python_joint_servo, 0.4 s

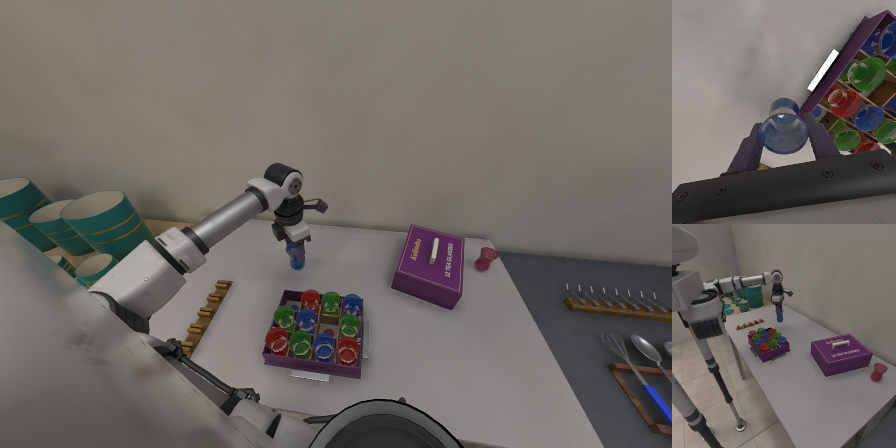R joints -102 95 82 109 83 95 17, 559 346 164, 0 1 -100, -41 -91 -1, 50. Torso joints 631. Base. Camera 244 41 631, 66 37 -65, 49 -87 0
arm.servo_j([-1.783, 1.663, 1.438, 1.905, 1.450, 1.663, 0.293])
arm.gripper.move(0.050)
torso.move(0.631)
base.move(0.000, 0.000, 0.000)

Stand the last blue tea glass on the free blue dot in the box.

arm.servo_j([-1.987, 1.645, 1.386, 2.134, 1.401, 1.691, 0.245])
arm.gripper.move(0.042)
torso.move(0.629)
